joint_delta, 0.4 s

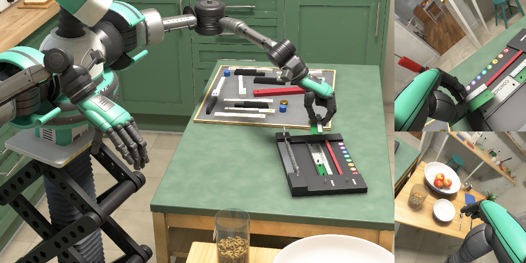R joints 91 95 -52 130 -91 83 -145, 403 -332 269, 1 0 -100, 100 1 1, 96, tips 15 -12 123, 21 106 124, 4 106 125, -13 107 122, -28 104 102. L joints 97 60 -93 93 57 -63 59, 623 325 85, 2 1 -100, -96 -29 -2, 8, tips 16 -36 124, 24 -60 126, 7 -58 126, -10 -41 60, -21 -40 55. Torso joints 229. Base. Camera 1098 -1283 915, -42 78 -46, 89 45 -4

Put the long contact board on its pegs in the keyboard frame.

R499500499500500499500500t500500500 L484372476431439431674492t500494498i500503499m500504499r500500500l501500500
